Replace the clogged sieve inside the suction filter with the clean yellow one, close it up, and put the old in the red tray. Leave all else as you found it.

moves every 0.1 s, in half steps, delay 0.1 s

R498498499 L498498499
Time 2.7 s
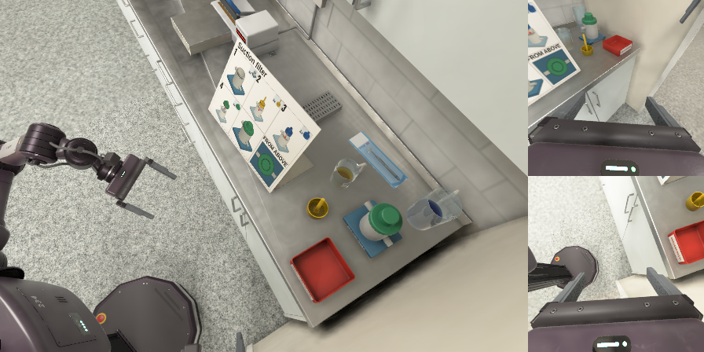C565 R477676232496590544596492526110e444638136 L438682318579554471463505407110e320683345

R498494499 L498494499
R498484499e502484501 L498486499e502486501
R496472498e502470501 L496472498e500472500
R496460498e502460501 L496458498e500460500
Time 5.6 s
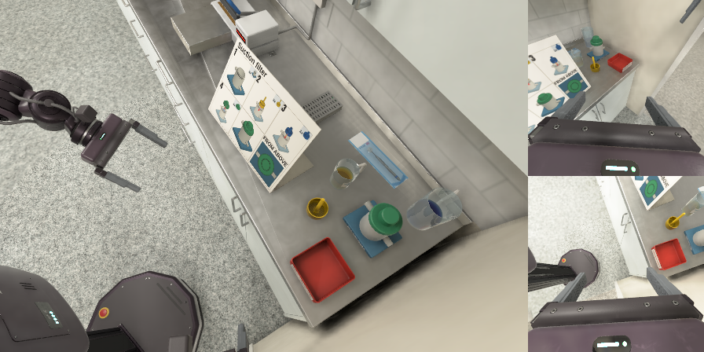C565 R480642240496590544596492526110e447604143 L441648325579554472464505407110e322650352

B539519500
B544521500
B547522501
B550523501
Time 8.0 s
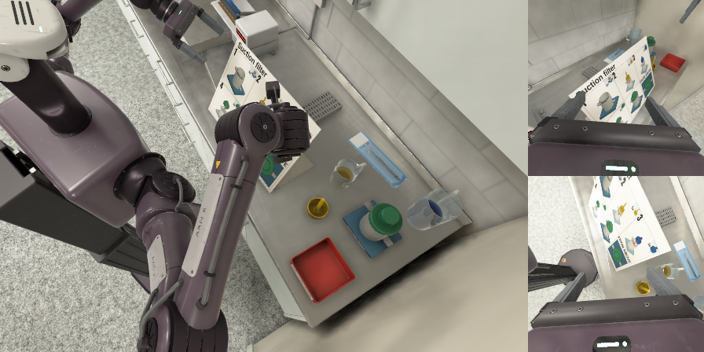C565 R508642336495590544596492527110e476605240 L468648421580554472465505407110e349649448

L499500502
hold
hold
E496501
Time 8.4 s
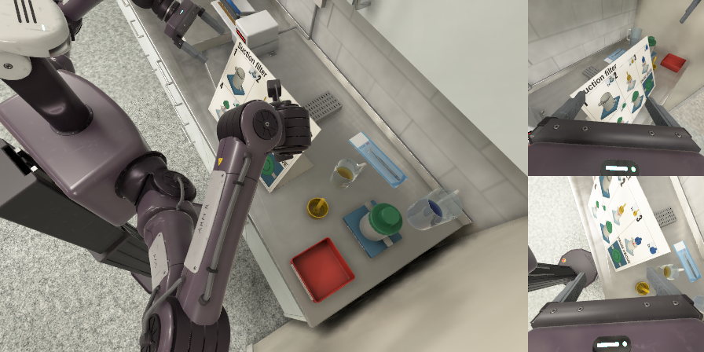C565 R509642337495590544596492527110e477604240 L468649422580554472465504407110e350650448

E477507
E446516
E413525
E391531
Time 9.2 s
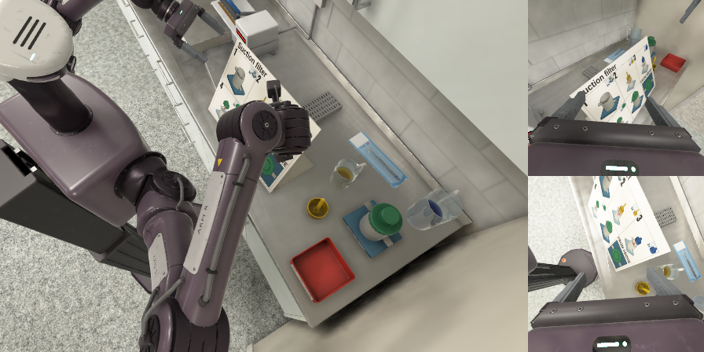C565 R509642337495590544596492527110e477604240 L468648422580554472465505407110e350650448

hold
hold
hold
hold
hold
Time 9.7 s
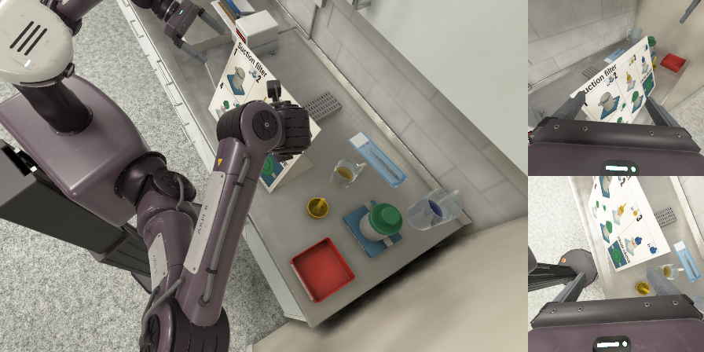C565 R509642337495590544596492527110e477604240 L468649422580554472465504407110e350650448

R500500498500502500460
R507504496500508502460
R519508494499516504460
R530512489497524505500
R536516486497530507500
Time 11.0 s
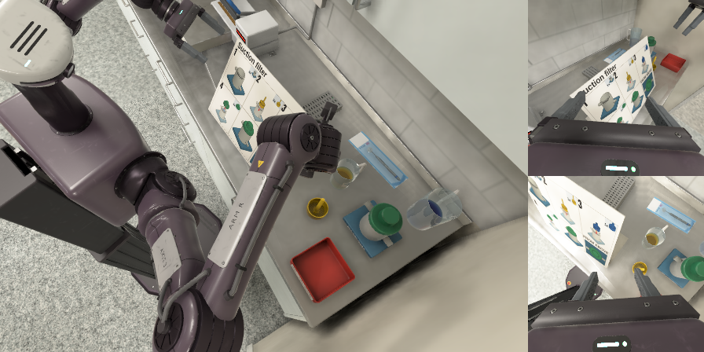C565 R529652331507592538596505471066e481604243 L468649422580554472465504407110e350650448

R540516487497534507500e506480519
R540518485495534507500
R540518485495536507500
R540518485497536507500
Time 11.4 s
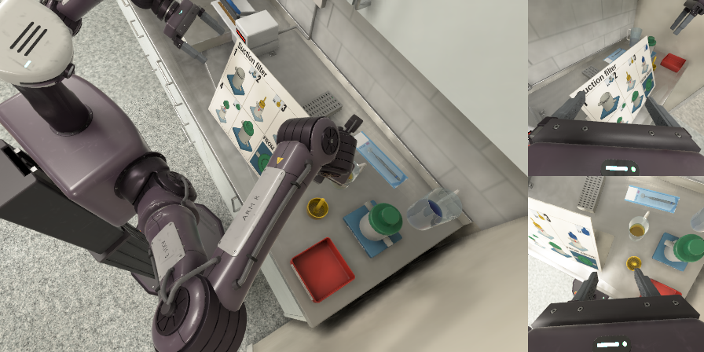C565 R539656328511594533584510446066e482600246 L468649422580554472465505407110e350650448

R540518485497534507500
R540518485497534505500
R538516485497534505500
R538516485497534507500
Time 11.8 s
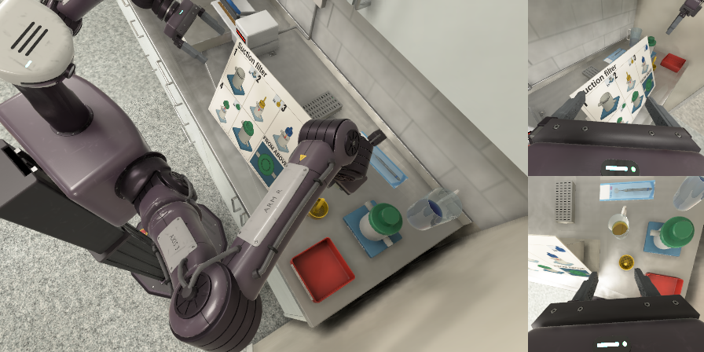C565 R548661325514595528566512426066e487599250 L468649422580554472465505407110e350650448

R538518485495534507500
R538518485495536507500
R538518485497536507500
R538518485497534507500
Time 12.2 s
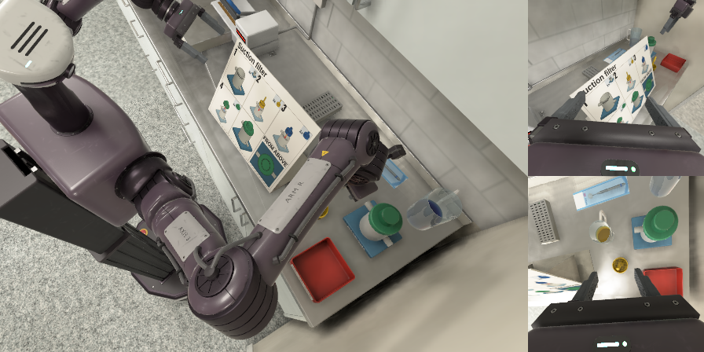C565 R557665322515597521543513411066e492598255 L468649422580554472465505407110e350650448

R538516485497534507500
R538516485497534507500
R538518485497534507500
R536518486497534507500
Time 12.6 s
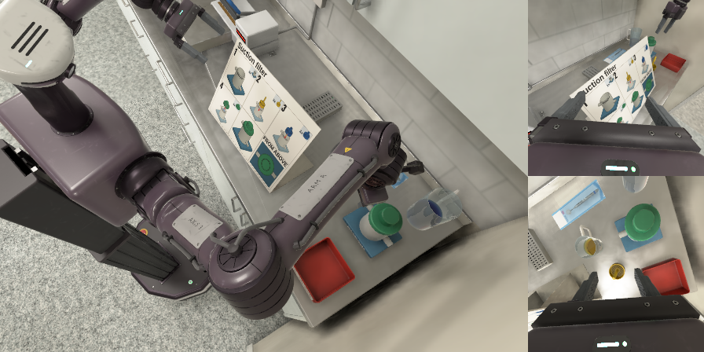C565 R567669319514598515517513402066e498598261 L468649422580554472465505407110e350650448

R536516486497536507500
R538516485497536507500
R538516485495534507500
R536516486495534507500
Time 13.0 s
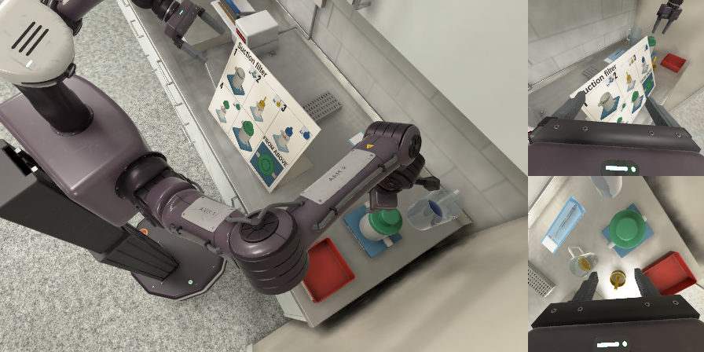C565 R576673316511599510490511401066e504598268 L468649422580554472465505407110e350650448

R536516486497534507500
R536518486497534507500
R536518486497534507500
R536516486497534507500
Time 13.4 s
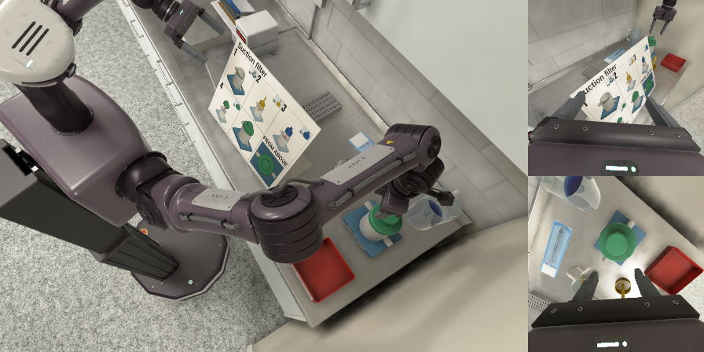C565 R584678313507600505464507407066e510600279 L468649422580554472465505407110e350650448

R536516486497534507500
R532514489497532505500
R524512490497526505500
R519508492497520503500
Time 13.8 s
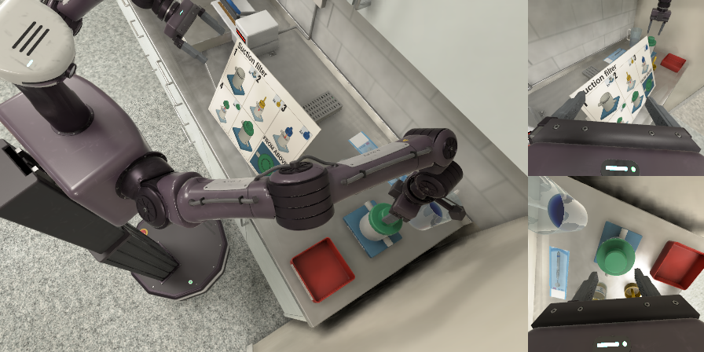C565 R593682310502600501441502419066e516604291 L469649422580554472465505407110e350650448

hold
R500498498500502500500
hold
hold
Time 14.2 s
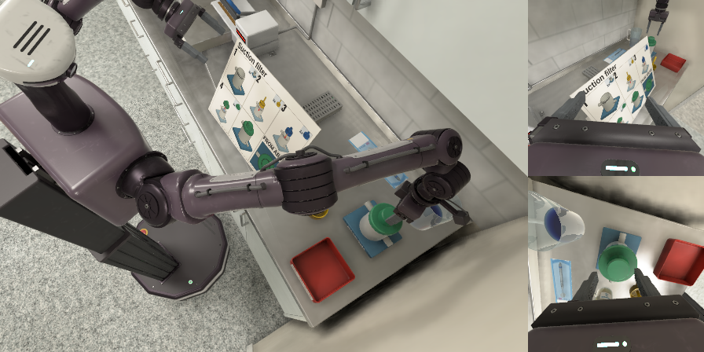C565 R596683309500600500434500425066e518607296 L469649422580554472465505407110e349650448

hold
hold
R494498499
R492496500
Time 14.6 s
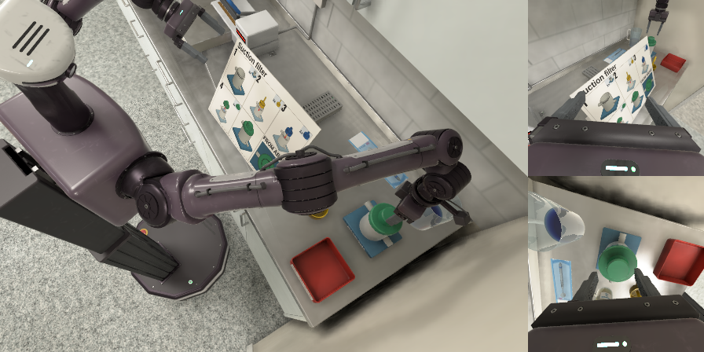C565 R596683309500600500434500425066e519607297 L469649422580554472465504407110e350650448

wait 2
R496498499
hold
R493504497500502500500
R491516496
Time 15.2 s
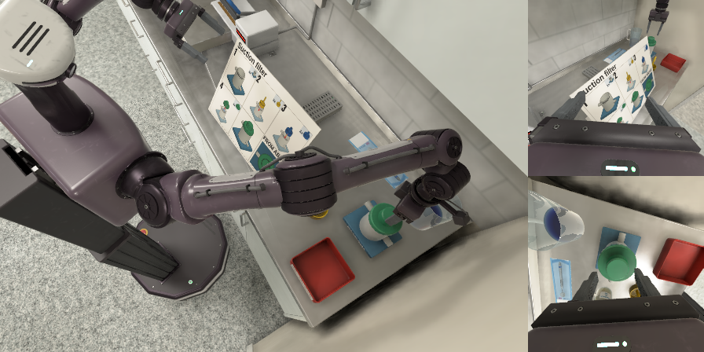C565 R595683309500600500434500425066e518607296 L468649422580554472465505407110e350650448

R493528495
R495536497
R496538499
R496532501
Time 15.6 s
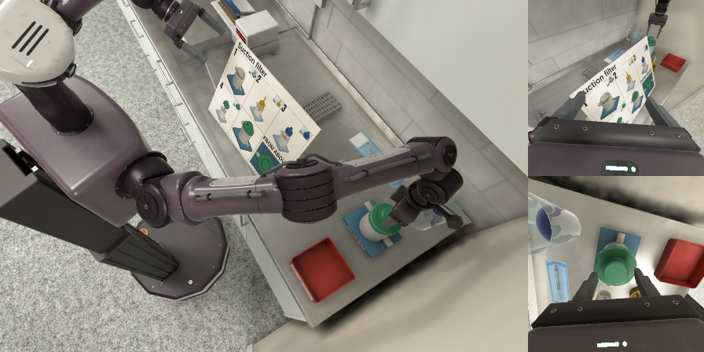C565 R595689308500600500433500425066e519609293 L468648422580554472465505407110e350650448

R496520501
R494508499
hold
R496496499
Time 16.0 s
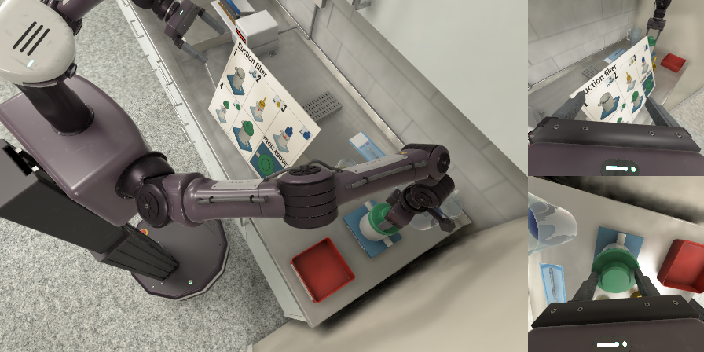C565 R595694309500600500433500425066e520611291 L469649422580554472465504407110e350650448

hold
hold
R496498501500500500460
R496498501500500500460
R496496499500500498460
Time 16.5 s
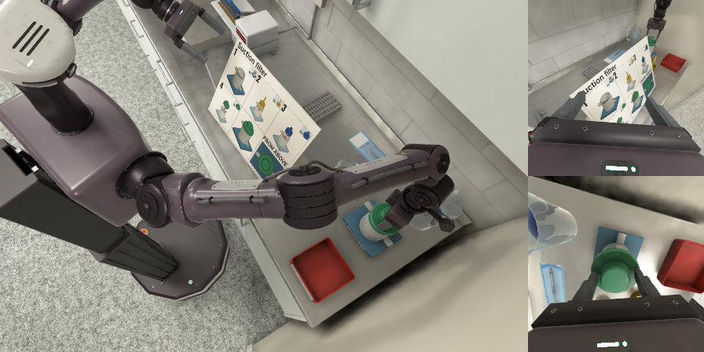C565 R595694309500600500433500425066e520611291 L468649422580554472465504407110e350650448

hold
hold
R496498499500500500460
R495498497500500500490
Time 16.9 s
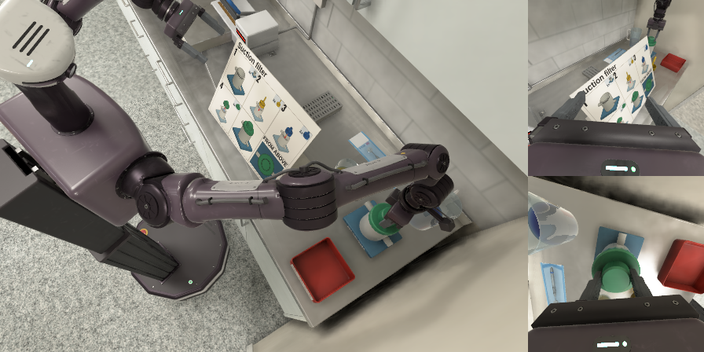C565 R595694309500600500434500425049e520611291 L469649422580554472465504407110e349650448

R495498497500500500490
R495498497500500500490
R496500499
R495502497500496500500
R495502497500462500500
R495502497500420500500
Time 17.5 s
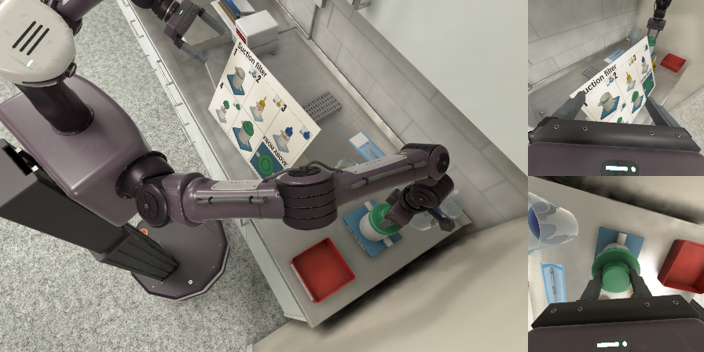C565 R595694309501600500434500425049e520611291 L468648422580554472465505407110e349650448

R495502497500400500500
R495502497500396500500
R495502497500396500500
R495500497500396500500
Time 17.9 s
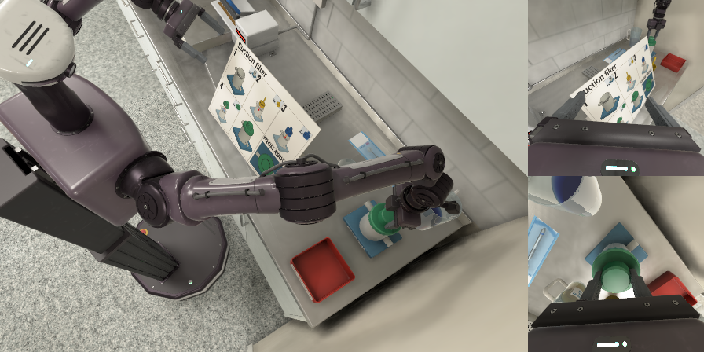C565 R595694309500600500494500400049e518607293 L468649422580554472465505407110e350650448

R495500497500398500500
R495500497500398500500
R495500497500398500500
R495500497500398500500
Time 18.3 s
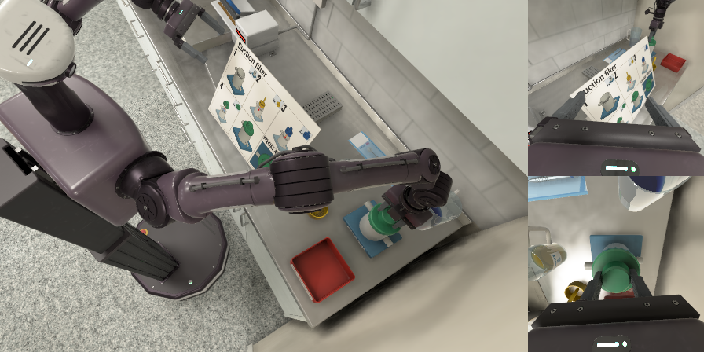C565 R595694309500600501565500424049e516603295 L468649422580554472465504407110e350650448

R495500497500398500500
R497500497500398498500
R497498497500398498500e499496515
R497498497500404498500
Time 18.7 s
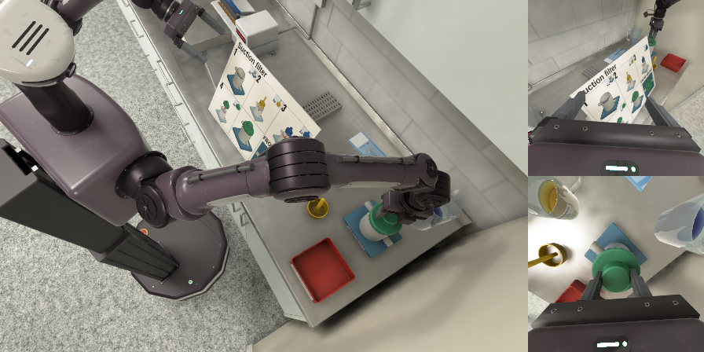C565 R595694309500600501599500490049e514600299 L468649422580554472465504407110e350650448

R497498497500438498500
R497498497500476498500
hold
hold
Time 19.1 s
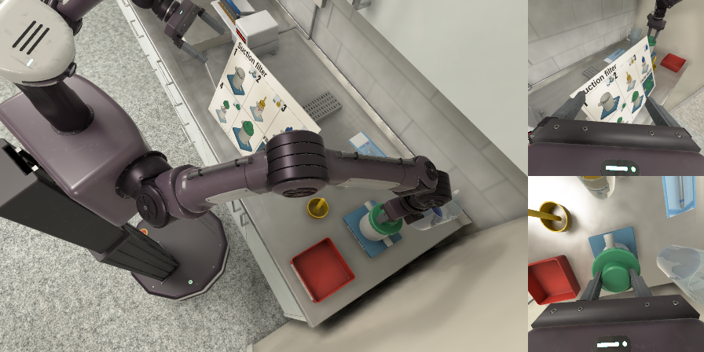C565 R595694309500600500593500536049e514599300 L468649422580554472465504407110e349649448

R497498497500500498511
hold
hold
hold
hold
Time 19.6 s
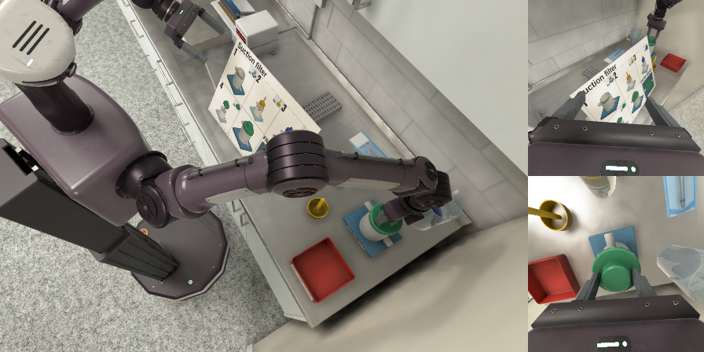C565 R595694308500600500593500537060e514599300 L468649422580554472464505407110e350649448

hold
R497498503500520500500
R496498501500562500500
R498498498500592500500
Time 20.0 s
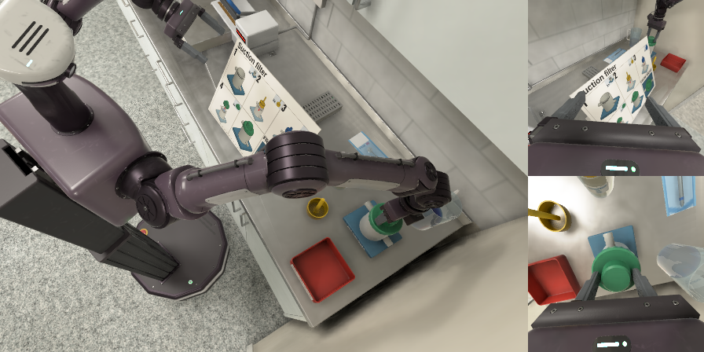C565 R595694309500600500595500531060e514599300 L468649422580554472465505407110e350649448

R498496498500602500500
R496498499500604500500
R496498501500604500500
R496498501500604500500
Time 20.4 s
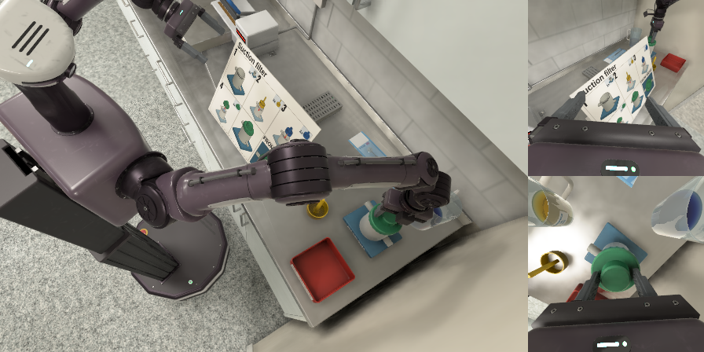C565 R595694308500600500591500458060e515601297 L468648422580554472465505407110e350649448

R496498501500604500500
R498498498500602500500
R496498499500602500500
R496496499500604500500
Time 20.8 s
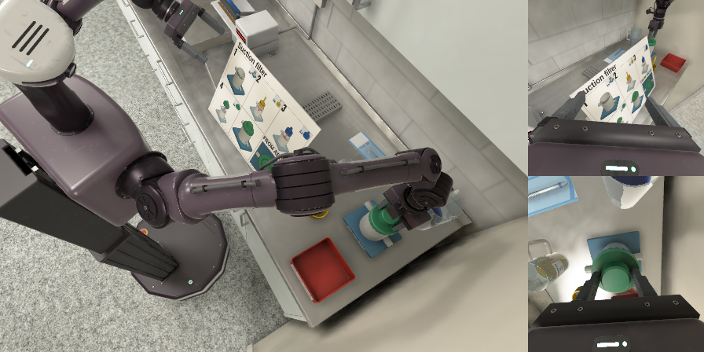C565 R595694309500600500534500406060e517605294 L468649422580554472465505407110e350649448

R496498499500604500500
R496498501500604500500e514528497
R498498500500602500500
R496498499500602500500
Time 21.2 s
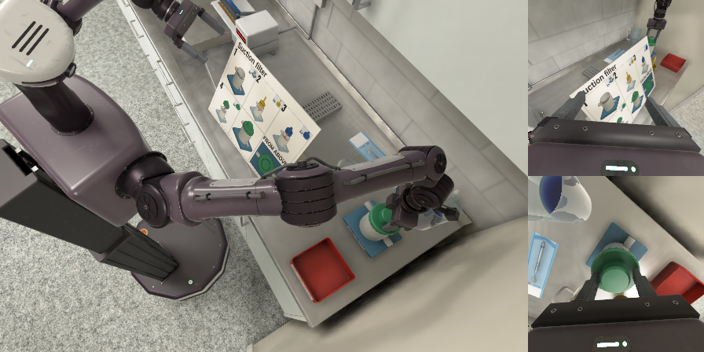C565 R595694309500600501457501410060e519609291 L468648422580554472465505407110e349649448

R496498499500604500500
R496498499500604500500e507508511
R496496501500604500500e503500514
R496496501500604500500e501498514
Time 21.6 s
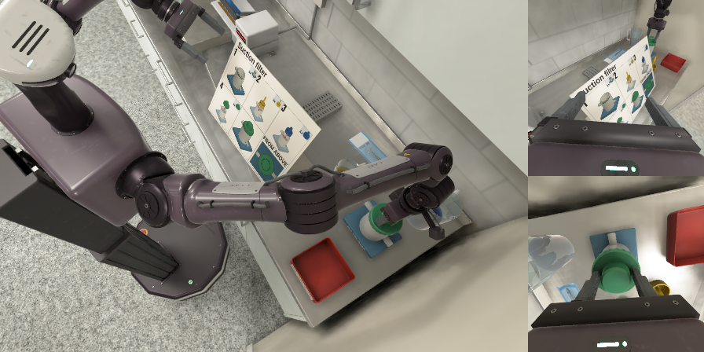C565 R595694308500600500406500467060e520612290 L469649422580554472465505407110e349649448

R496498499500604500500
R496498499500604500500e504504509
R496498499500604500500e502500510
R496496501500602500500e500500508
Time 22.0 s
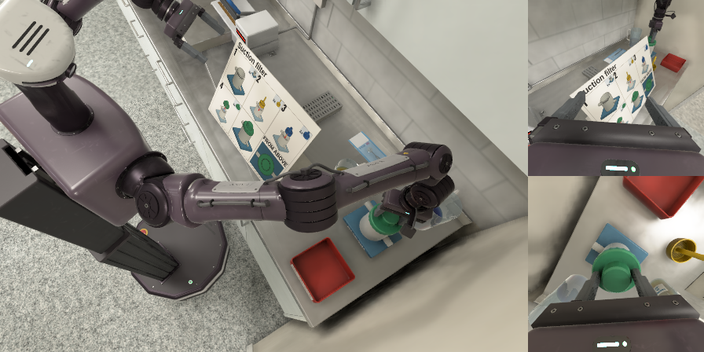C565 R595694308500600500410500544060e520612291 L468648422580554472465504407110e349649448

R496496501502604500500e502502508 L496500501
R496496501502604500500
R496498499500604500500e504504507
R495500497500604500500e504500509
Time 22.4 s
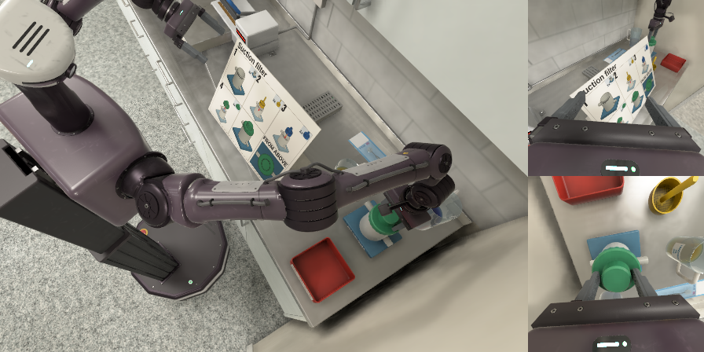C565 R595694309500600500468500595060e520613291 L468649422580554472465504407110e350650448

R496498499500604500500
R496498499500584500500
R496498501500544500500
hold
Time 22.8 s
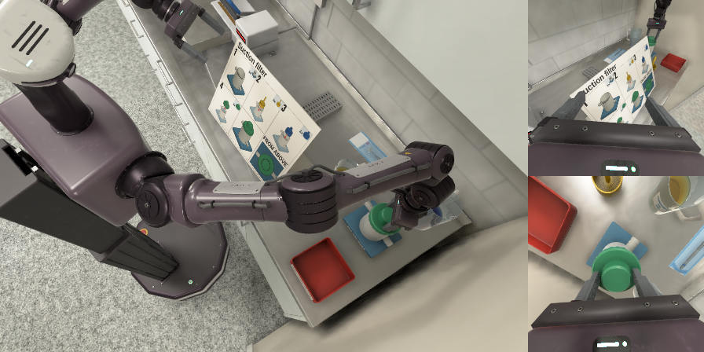C565 R595694309500600500539500592060e521614291 L468649422580554472465505407110e349649448

hold
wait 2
R496498499500500500460
R496498499500500500460
R496498499500500500460
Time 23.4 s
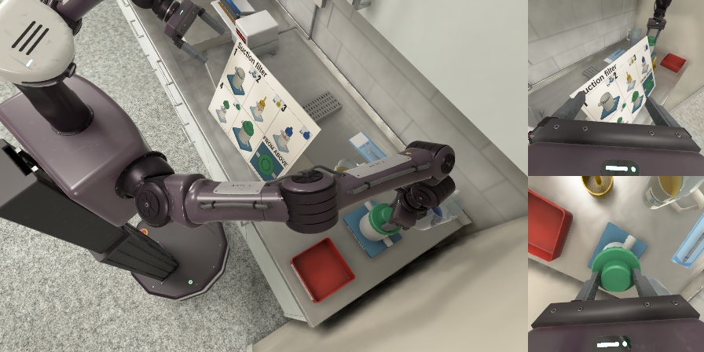C565 R595694309500600500544500590060e521614291 L468649422580554472465505407110e349649448

hold
R496496499500500500460
R494496499500500500490
R494496499500480500490
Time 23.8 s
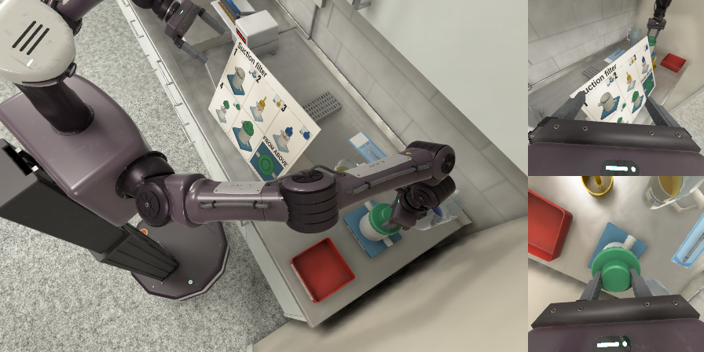C565 R595694309500600500544500590049e521614291 L469649422580554472465504407110e349649448

R494496499500438500490
R494496499500408500500
R494496499500398500500
R494496499500396500500
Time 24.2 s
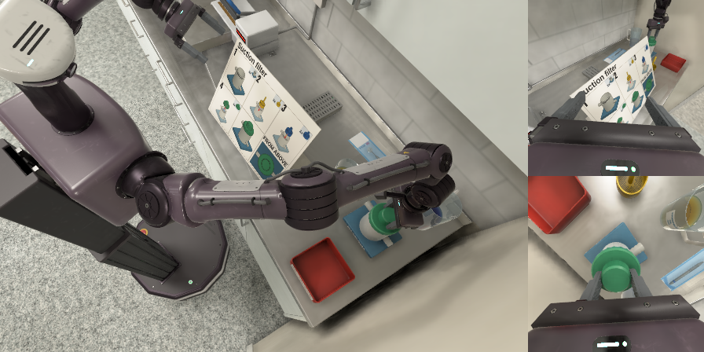C565 R595694309500600500496500600049e520612291 L469649422580554472465504407110e349649448

R493496497500396500500
R495496497500394500500
R495496497500396500500
R495496497500396500500
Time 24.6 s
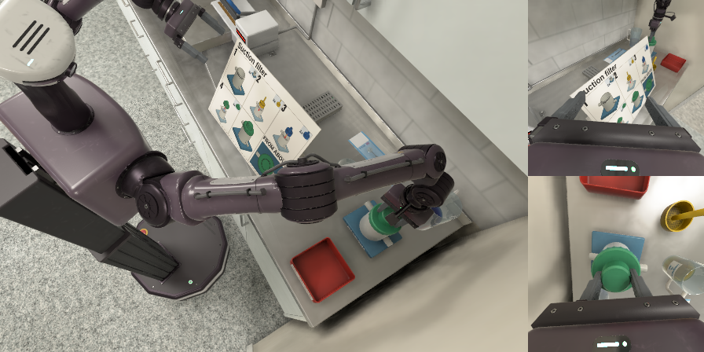C565 R595694309500600500426500567049e518608293 L468649422580554472465504407110e349649448

R495496497500396500500
R495496497500396500500
R495496497500394500500
R497496497500396500500
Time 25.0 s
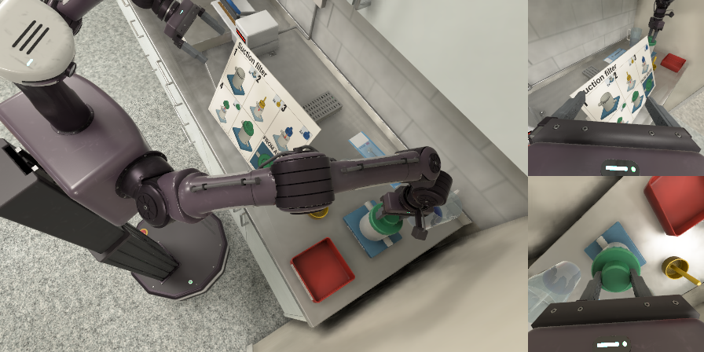C565 R595694309500600500400500495049e516604295 L468649422580554472465504407110e349649448

R497496497500396500500
R497496497500396500500
R497496497500396500500
R497496497500396500500
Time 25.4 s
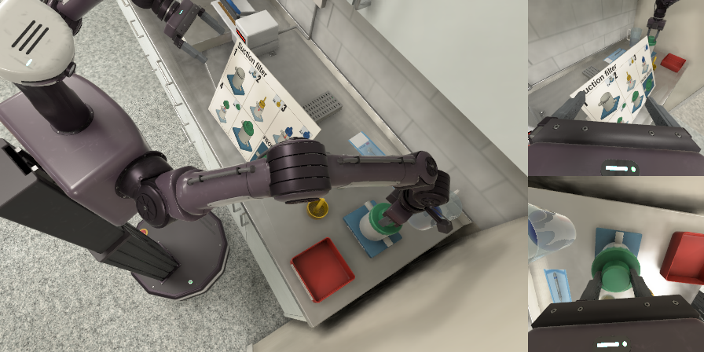C565 R594694309500600500433500426049e514600298 L468649422580554472465504407110e349649448

R497496497500396500500
R497496497500394500500
R497496497500396500500
R497496497500396500500
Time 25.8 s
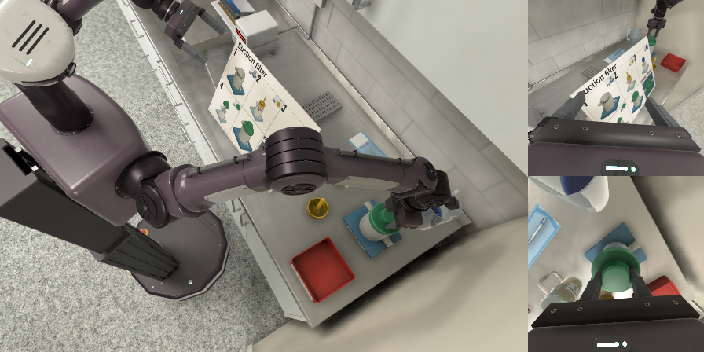C565 R594694309500600500506500400049e513598301 L468649422580554472465504407110e349649448

R498496498500396500500
R498496498500394500500e503506512
R498496498500394500500e503506503
R498496498500396500500e504506501
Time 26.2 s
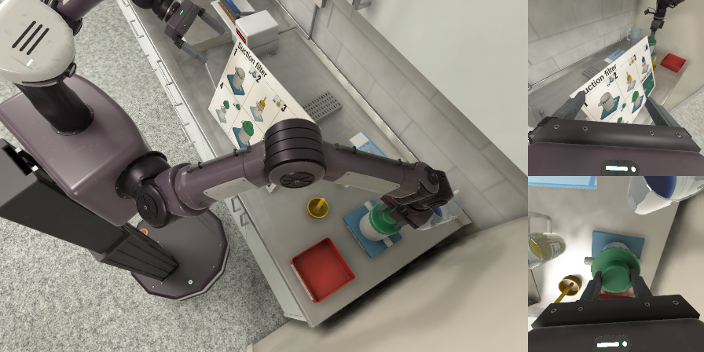C565 R595693309500600500575500434049e513598304 L469649422580554472465505407110e350649448

R498496498500398500500e502504500
R496496499500396500500
R496496499500396500500e503504503
R496496499500416500500
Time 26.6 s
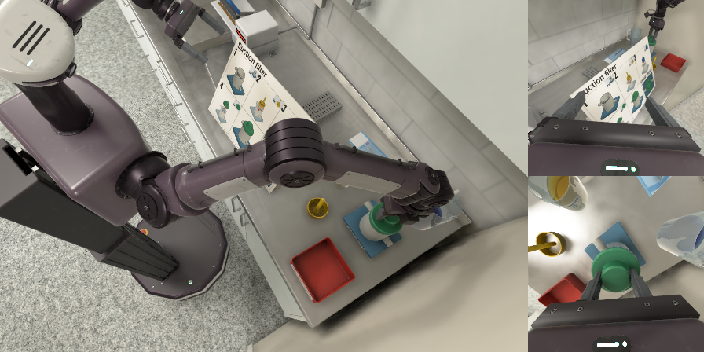C565 R595693309500600500600500507049e513598305 L469649422580554472465504407110e350649448

R496496499500458500500
R496496499500488500500
hold
hold
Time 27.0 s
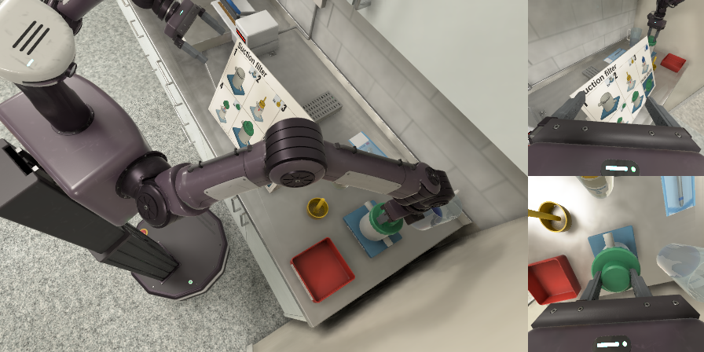C565 R595693309500600500594500535049e513598305 L469649422580554472465504407110e349649448

R496496499500500500511
hold
hold
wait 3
R496498501500520500500
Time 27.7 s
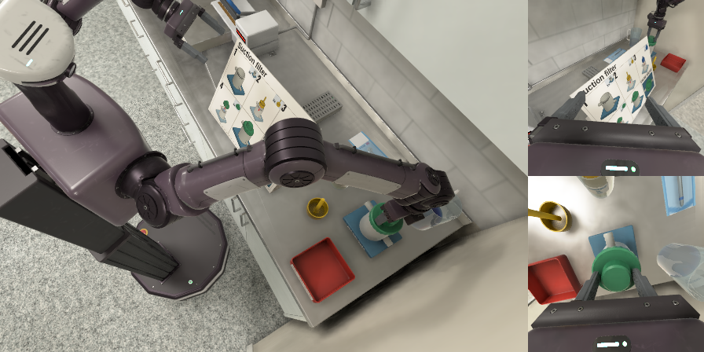C565 R595693308500600500594500534060e513598305 L468649422580554472465505407110e349649448

R496500501500560500500
R496498501500592500500
R496496501500602498500
R496496499500604498500
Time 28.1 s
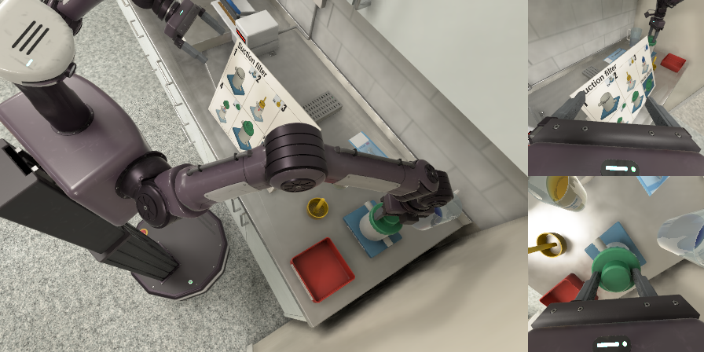C565 R595693309500600500599500485060e513598303 L469649422580554472465504407110e350649448

R496498499500604500500
R498498500500602500500
R498498500500602500500
R498496500500604500500e513522485
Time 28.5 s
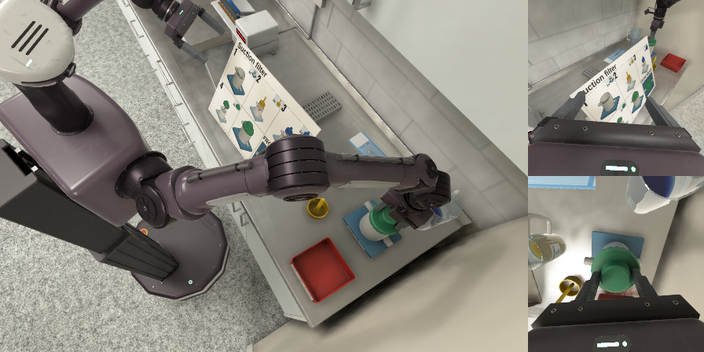C565 R595693309500600500559500419060e514599299 L468649422580554472465505407110e349649448

R496496501500604500500
R496498499500602500500
R496498499500602500500
R498498498498602500500
